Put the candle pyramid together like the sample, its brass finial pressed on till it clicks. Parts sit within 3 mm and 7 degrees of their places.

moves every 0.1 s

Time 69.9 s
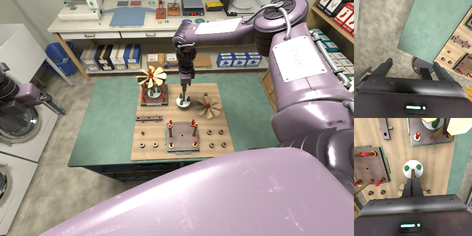C559 R509645381500600500496500600007e557543331 L385608314500600500592500538110e382520240 E477559

R498458483
R495463471
R493480459
R493497451
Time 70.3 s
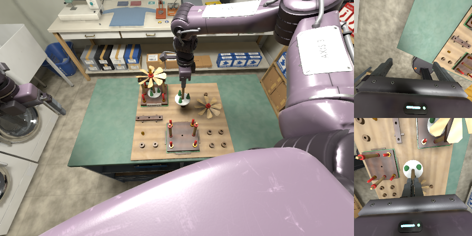C559 R507629370500600500496500600007e565536329 L384608314500600500592500538110e382520241 E477559

R496505447
R499507446
R502507446e511502497
R503507447e507502498
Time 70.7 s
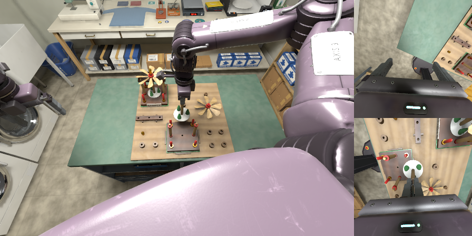C559 R505632346500600500497500600007e573537327 L384608314500600500592500538110e382520241 E477559

R502510452e503506500
R502514459e499507501
R501517472e497510503
R501517486e495508503
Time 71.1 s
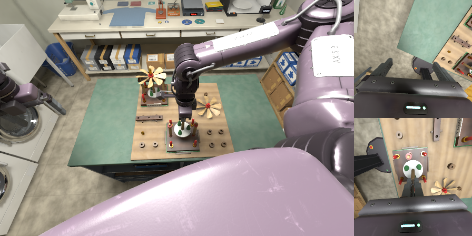C559 R506638329500600500497500600007e574540328 L384608314500600500592500538110e382521242 E477559

R501512494e495506502
R501506497
hold
hold
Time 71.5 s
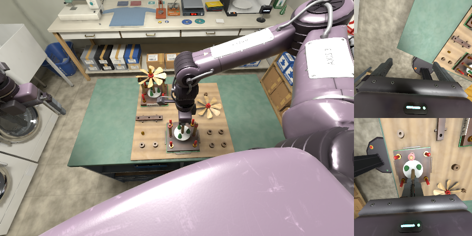C559 R506642328500600500497500600007e573542328 L384608314500600500592500538110e382520241 E477559

R501499499
hold
hold
hold
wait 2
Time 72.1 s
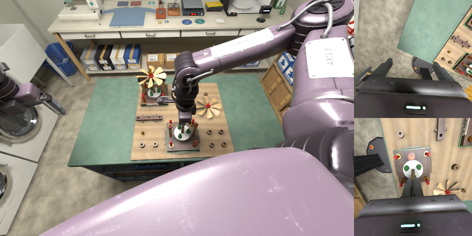C559 R506642328500600500497500600007e573542328 L384608314500600500592500538110e382520241 E477559

R501500499
hold
hold
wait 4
R500502500
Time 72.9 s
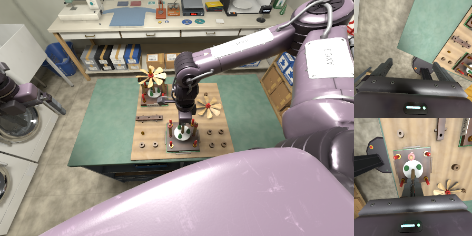C559 R506642328500600500496500600007e573542328 L384608314500600500592500538110e382520241 E477559

R501505500
R501506500
R501506499
R501507499
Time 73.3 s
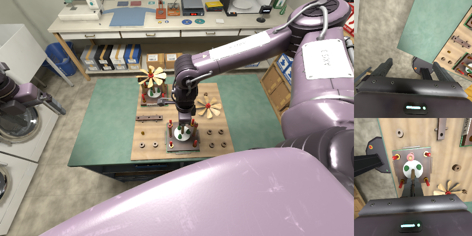C559 R506645328500600500496500600007e573543328 L384608314500600500592500538110e382520241 E477559

R501508499
R501507499
R501507499
R501504499
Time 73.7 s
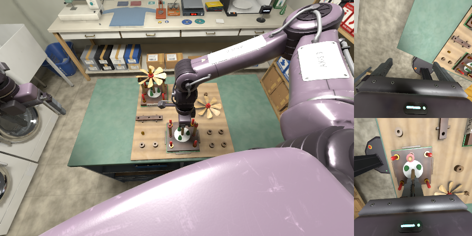C559 R506648328500600500496500600007e572545329 L384608314500600500592500538110e382520241 E477559

hold
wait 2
R501501499500500500540
R501501499500500500540
R501501499500500500540
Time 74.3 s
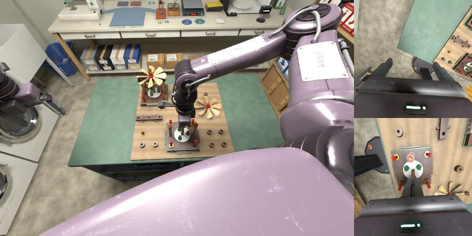C559 R506648328500600500496500600007e572545329 L384608314500600500592500538110e382520241 E477559

R501501499500500500540
R501501499500500500536
hold
hold
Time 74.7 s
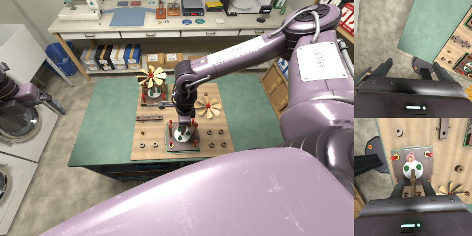C559 R506649328500600500496500600047e572545329 L384608314500600500592500538110e382520241 E477559

hold
hold
hold
hold
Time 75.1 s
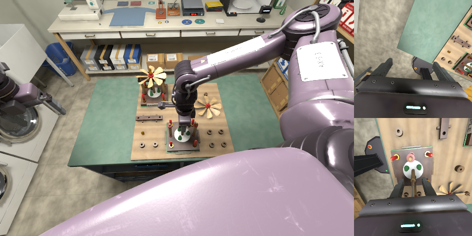C559 R506649328500600500496500600048e572545329 L384607314500600500592500538110e382520241 E477559

hold
hold
R501486499
R500471499
R500459499e505480496
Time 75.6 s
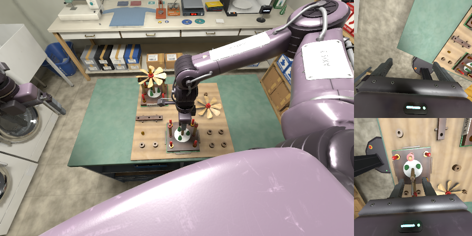C559 R506645328500600500496500600048e573543328 L384608314500600500592500538110e382520241 E477559

R498454500e503474495
R490462505e491474498
R481477510e479480502
R471500516e466494508
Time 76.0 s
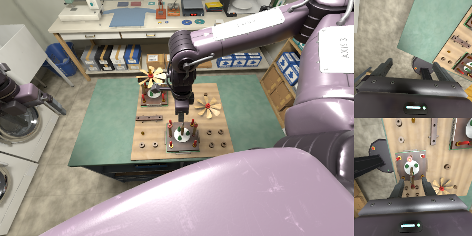C559 R501627331500600500496500600048e570532327 L384608314500600500592500538110e381521242 E477559

R464519521e458506511
R463527522
R463529521
R464529521
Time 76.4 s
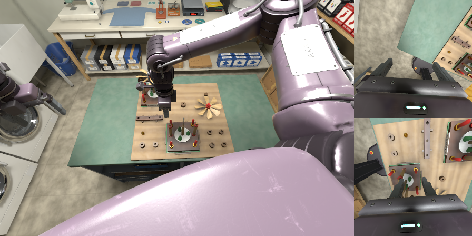C559 R485638341500600499496501600048e552537331 L385608314500600500592500538110e382520241 E477559

R464529521
R464529521
R464530521
R467534519
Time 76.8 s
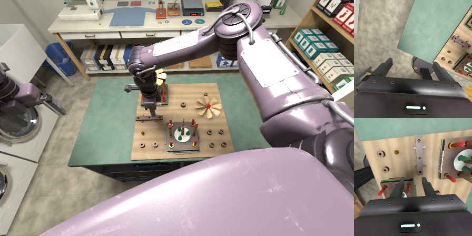C559 R468651351500600499497501600048e532547331 L385608314500600500592500538110e382520241 E477559

R472538516
R481540511
R491538506
R498528503
